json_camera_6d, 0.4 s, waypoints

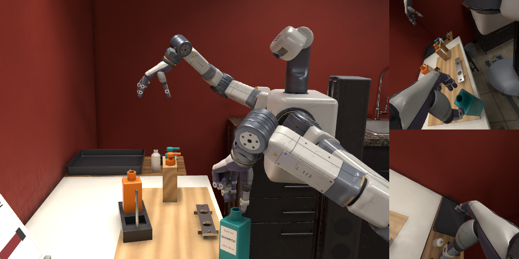R -162 -139 1456, -2 98 20, -99 -4 12, 96, tips 15 -12 123, 21 106 124, 4 106 125, -13 107 122, -28 104 102. L 99 172 865, -2 98 21, 34 20 -92, 52, tips 15 -13 124, 24 -80 125, 6 -80 125, -10 -41 65, -22 -39 59. Base. Camera 1317, 2 -98 -20
{"right": {"position": [-0.162, -0.139, 1.456], "rotation": [-0.123, 0.200, -0.972, -0.992, -0.041, 0.117], "gripper": 0.096, "thumb": [0.015, -0.012, 0.123], "index": [0.021, 0.106, 0.124], "middle": [0.004, 0.106, 0.125], "ring": [-0.013, 0.107, 0.122], "little": [-0.028, 0.104, 0.102]}, "left": {"position": [0.099, 0.172, 0.865], "rotation": [0.940, -0.052, 0.337, 0.340, 0.200, -0.919], "gripper": 0.052, "thumb": [0.015, -0.013, 0.124], "index": [0.024, -0.080, 0.125], "middle": [0.006, -0.080, 0.125], "ring": [-0.010, -0.041, 0.065], "little": [-0.022, -0.039, 0.059]}, "base": [0.000, 0.000, 0.000]}

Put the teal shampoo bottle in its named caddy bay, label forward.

{"right": {"position": [-0.162, -0.140, 1.456], "rotation": [-0.122, 0.200, -0.972, -0.992, -0.041, 0.116], "gripper": 0.096, "thumb": [0.015, -0.012, 0.123], "index": [0.021, 0.106, 0.124], "middle": [0.004, 0.106, 0.125], "ring": [-0.013, 0.107, 0.122], "little": [-0.028, 0.104, 0.102]}, "left": {"position": [0.100, 0.181, 0.866], "rotation": [0.940, -0.053, 0.336, 0.340, 0.195, -0.920], "gripper": 0.042, "thumb": [0.015, -0.018, 0.124], "index": [0.024, -0.075, 0.125], "middle": [0.006, -0.075, 0.125], "ring": [-0.010, -0.041, 0.066], "little": [-0.022, -0.039, 0.059]}, "base": [0.000, 0.000, 0.000]}
